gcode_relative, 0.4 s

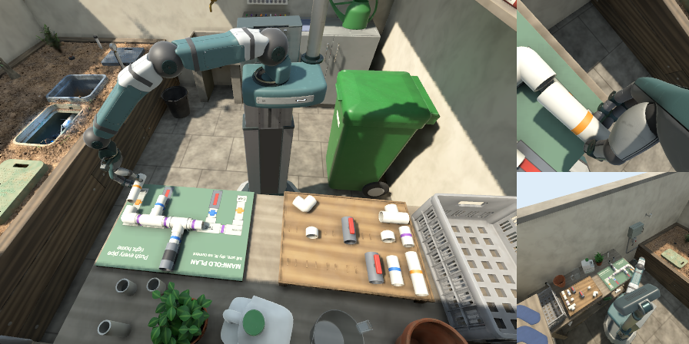R 310 -557 958, 2 61 -79, -4 -79 -61, 27, tips 15 27 124, 24 69 126, 6 68 125. Base. Camera 877 -55 1732, -61 0 -79, 2 100 -2

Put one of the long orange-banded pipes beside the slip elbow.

G91 G1 X1.1 Y-0.9 Z-17.6 A0.0 B0.0 C0.0 S12.1
